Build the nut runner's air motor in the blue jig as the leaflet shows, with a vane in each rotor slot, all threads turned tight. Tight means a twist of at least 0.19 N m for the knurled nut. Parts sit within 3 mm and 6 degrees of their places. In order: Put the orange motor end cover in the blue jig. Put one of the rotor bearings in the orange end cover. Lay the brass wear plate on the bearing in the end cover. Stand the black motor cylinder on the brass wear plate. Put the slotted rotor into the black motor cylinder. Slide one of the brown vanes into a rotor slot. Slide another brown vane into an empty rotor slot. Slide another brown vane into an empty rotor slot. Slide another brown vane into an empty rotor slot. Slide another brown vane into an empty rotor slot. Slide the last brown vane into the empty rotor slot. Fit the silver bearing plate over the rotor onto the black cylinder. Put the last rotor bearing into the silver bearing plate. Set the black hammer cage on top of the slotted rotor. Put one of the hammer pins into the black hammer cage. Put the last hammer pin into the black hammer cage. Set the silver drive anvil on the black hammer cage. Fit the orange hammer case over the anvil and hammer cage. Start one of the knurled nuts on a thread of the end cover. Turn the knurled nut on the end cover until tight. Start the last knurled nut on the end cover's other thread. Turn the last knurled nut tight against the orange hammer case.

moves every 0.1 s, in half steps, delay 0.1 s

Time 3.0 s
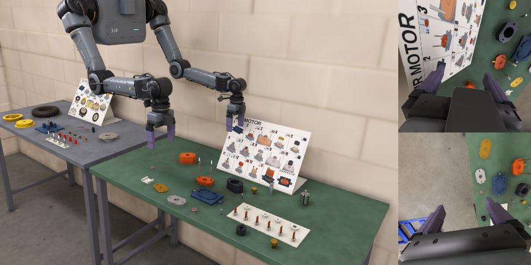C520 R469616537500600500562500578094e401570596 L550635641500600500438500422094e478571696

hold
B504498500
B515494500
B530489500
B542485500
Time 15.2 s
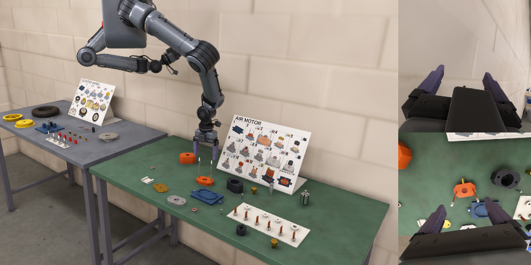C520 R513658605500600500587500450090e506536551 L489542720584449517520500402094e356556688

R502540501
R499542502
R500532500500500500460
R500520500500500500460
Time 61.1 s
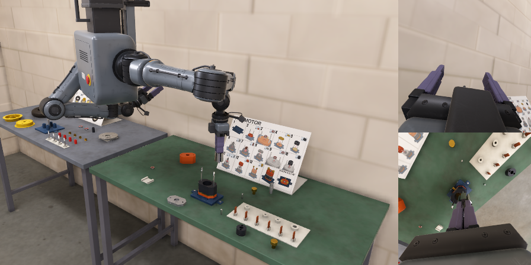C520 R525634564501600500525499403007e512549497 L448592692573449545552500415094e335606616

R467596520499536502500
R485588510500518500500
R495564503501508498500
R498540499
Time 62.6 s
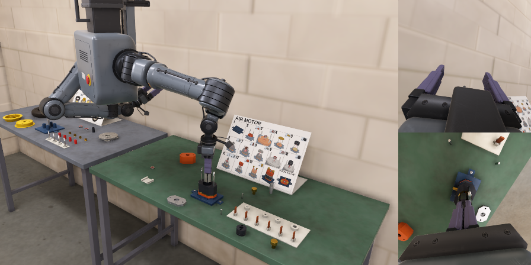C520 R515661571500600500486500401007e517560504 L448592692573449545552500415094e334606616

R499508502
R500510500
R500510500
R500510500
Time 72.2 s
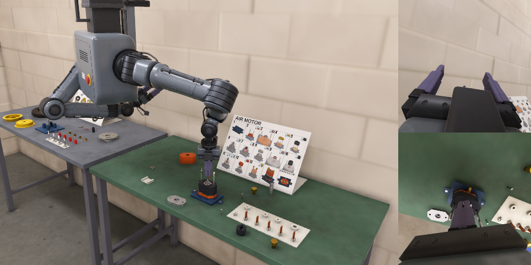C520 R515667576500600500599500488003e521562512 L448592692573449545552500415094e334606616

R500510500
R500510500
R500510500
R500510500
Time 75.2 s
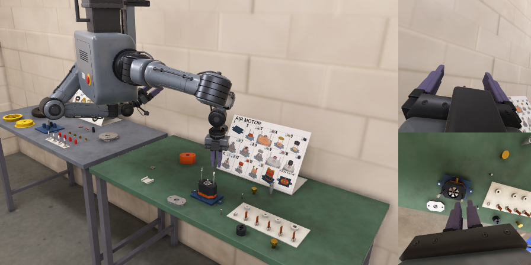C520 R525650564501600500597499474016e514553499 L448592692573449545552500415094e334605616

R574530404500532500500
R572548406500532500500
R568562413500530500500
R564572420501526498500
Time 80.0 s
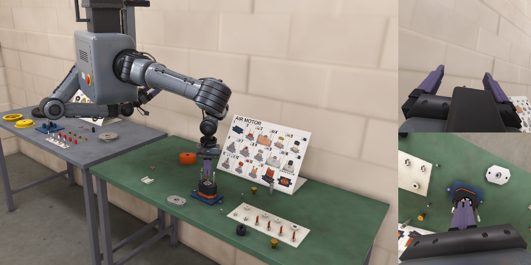C520 R514662566500600500401500511003e514559500 L448592692573449545552500415094e335605616

R500504500500500500500
hold
hold
hold
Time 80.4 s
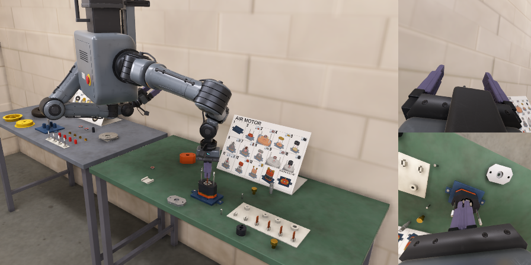C520 R514664565500600500401500512003e514560500 L448592692573449545552500415094e335605616

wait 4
R498504501
R498508501501502498500
R499510502
R500510500
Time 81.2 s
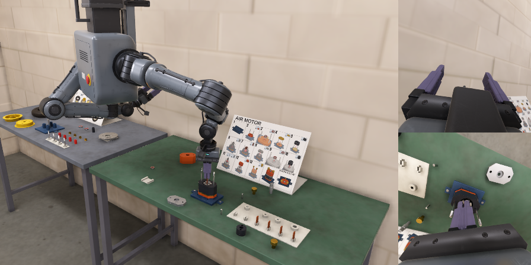C520 R514665566500600500401500513003e514560501 L448592692573449545552500415094e335605616

R500510500
R501510498
R501510498
R500512500
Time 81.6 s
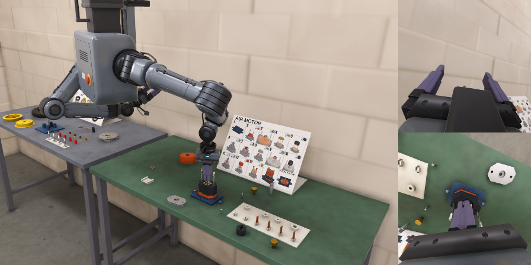C520 R514667566501600500401500513003e514561501 L448592692573449545552500415094e334605616

R500510500
R500510500
R500510500
R500510500
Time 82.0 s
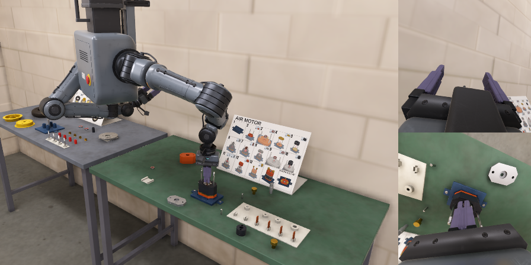C520 R514669566500600500401500513003e515562502 L448592692573449545552500415094e334605616

R500510500
R500510500
R500510500
R500510500
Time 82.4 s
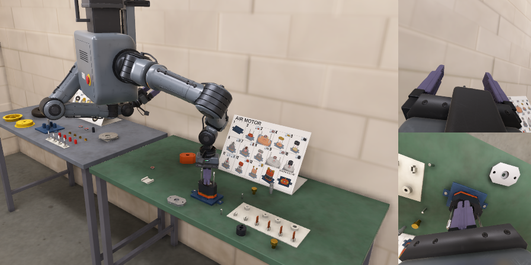C520 R514672566500600500401500513003e515563502 L448592692573449545552500415094e335605616

R500510500
R500508500
R500504500
hold
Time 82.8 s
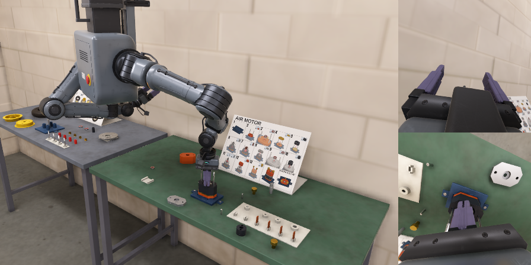C520 R514674566500600500401500513003e515564503 L448592692573449545552500415094e335605616

hold
R500502500500500500510
hold
hold
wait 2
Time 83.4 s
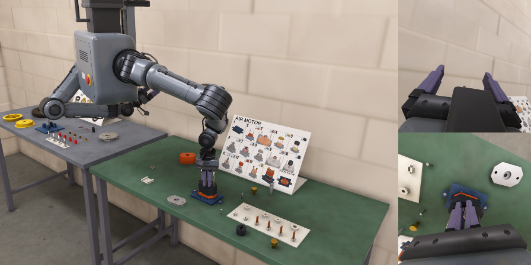C520 R514674566501600500401500513013e515564503 L448592692573449545552500415094e334605616

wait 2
R500478500
R500450500e498474491
R505424497500502500500
R508408492500504500503
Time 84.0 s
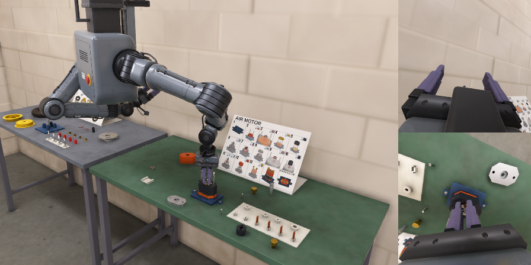C520 R514669566501600501401500513013e515562502 L448592692573449545552500415094e334606616

R520410479498506501500
R539424463498512501500
R561454444500520500500
R576486428500524500500
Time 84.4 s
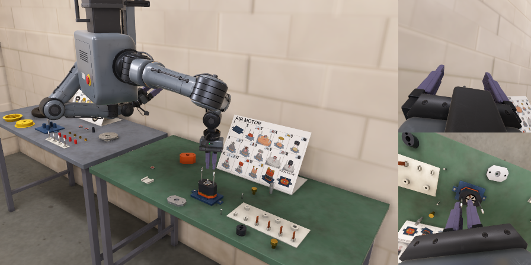C520 R519650561501600500402501519016e510554494 L448592692573449545552500415094e334606616

R582512421500526500500
R586532420500528500500
R585548420500528500500
R582558421500526500500
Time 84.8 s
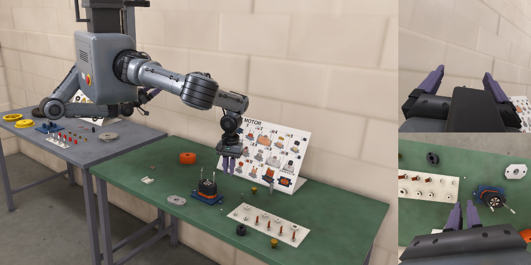C520 R535650547500600500406500535016e503552488 L448592692573449545552500415094e334606616

R579566426500526500500
R575572432499524498500e528516526
R564572441499520498500
R552566454501516498500
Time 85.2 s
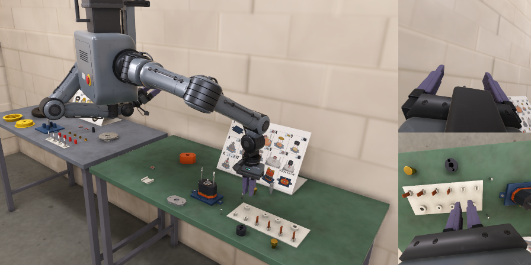C520 R555666529500600500417500555016e507555491 L448592692573449545552500415094e335606616

R531552471500510500500
R514534487
R505518497499502498500
hold
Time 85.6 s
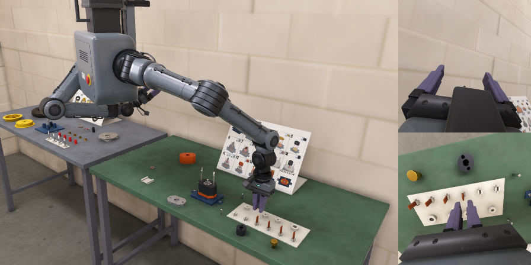C520 R563677522500600501421499562016e512560497 L448592692573449545552500415094e335606616

hold
hold
hold
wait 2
R502512499
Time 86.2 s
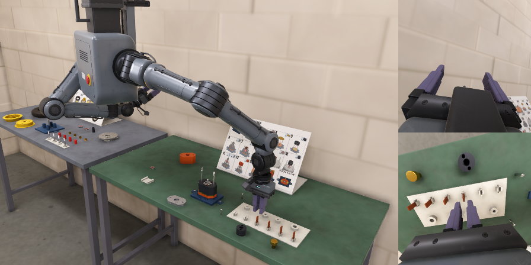C520 R563678522501600500422501562016e512560497 L448592692573449545552500415094e334606616

R502524499502500501500
R500526500
R498518499499500502485
R500510500
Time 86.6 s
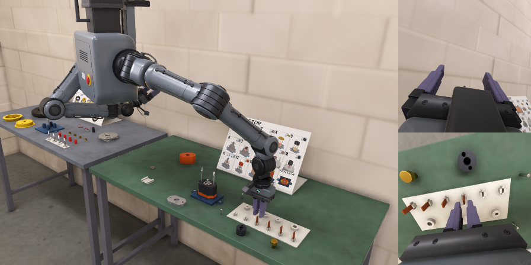C520 R564682522500600501422500562016e513562499 L448592692573449545552500415094e334606616

R500506500
R500504500
hold
hold
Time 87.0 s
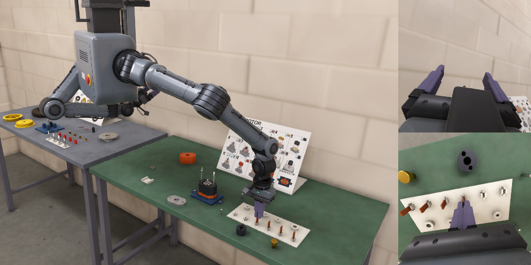C520 R564683522500600500422499562003e513563500 L448592692573449545552500415094e334606616

hold
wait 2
R498480499500498500500
R495458503500494500500
R483444518500474500500
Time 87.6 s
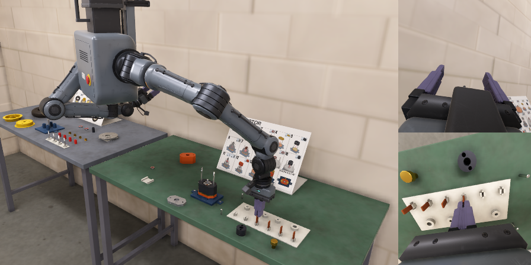C520 R563680522500600500421500561003e513562499 L448592692573449545552500415094e335606616

R466438532500450500500
R450434546500428500500
R441434554502414501500
R438436560502410501500
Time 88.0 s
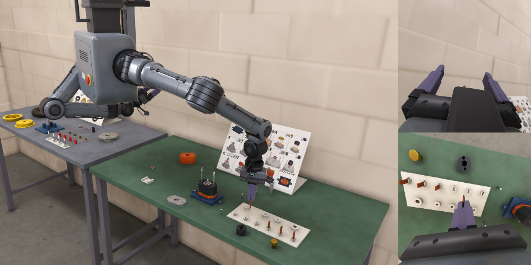C520 R555666530501600500403500522003e508556492 L448592692573449545552500415094e334606616

R436442559500410500500
R436448559499408502500
R438452558499408502500
R438456560500408500500
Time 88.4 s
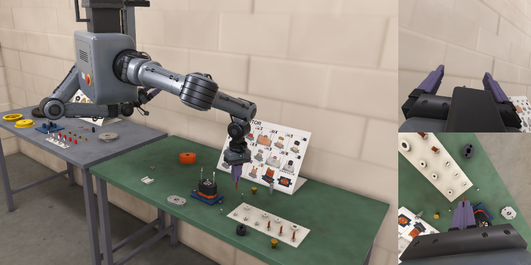C520 R540653542500600500411500454003e503553487 L448592692573449545552500415094e334606616

R436460559500408500500
R438468560500408500500e519494514
R438478560499410502500e529490523
R438488558499412502500e531498529
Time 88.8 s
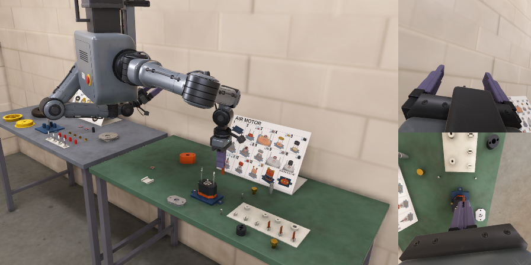C520 R526645555501600500463501407003e505551489 L448592692573449545552500415094e335606616

R439504554500414500500
R447530550500424500500
R457552542500438500500
R472570527502460501500
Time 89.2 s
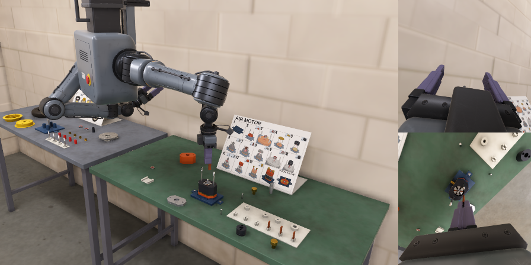C520 R513649566500600500524500403003e512553497 L448592692573449545552500415094e335605616

R486576513502480501500
R495560503500492500500
R500536500
R500516500
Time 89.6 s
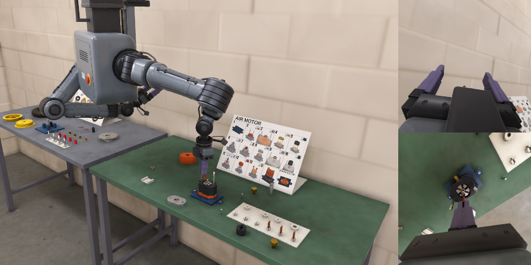C520 R510663569500600500539500408003e516559503 L448592692573449545552500415094e335605616

hold
hold
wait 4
R500502500
R500508500
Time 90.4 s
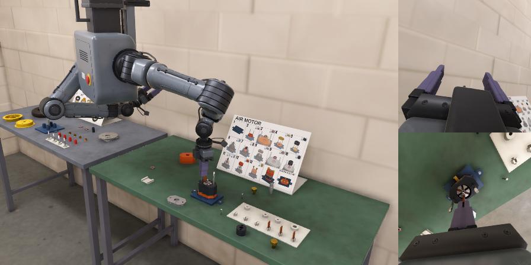C520 R510664569500600500538500408003e517560504 L448592692573449545552500415094e335605616

R500510500500502500500e504498501
R500510500e504498501
R500510500e503500503
R500510500
